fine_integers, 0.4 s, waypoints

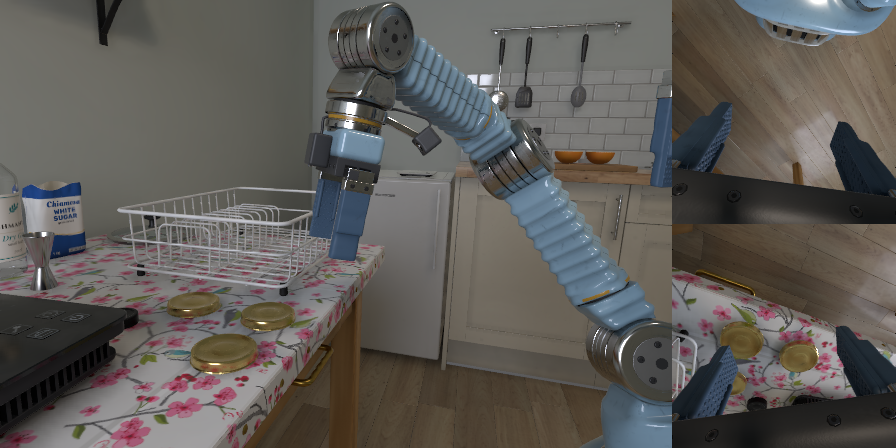R 513 -334 133, 17 -5 -98, 22 98 -1, 94. L 309 -45 223, 0 0 -100, 0 100 0, 94. Camera 733 95 242, -46 -87 -19, -89 46 2
51261,-33448,13309,3294,29471,-419,9400,30932,-4461,22291,-16,31404,-2,9400

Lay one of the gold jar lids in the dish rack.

58818,-35095,12699,3878,29423,-382,9400,30968,-4433,22287,-16,31410,-11,9400
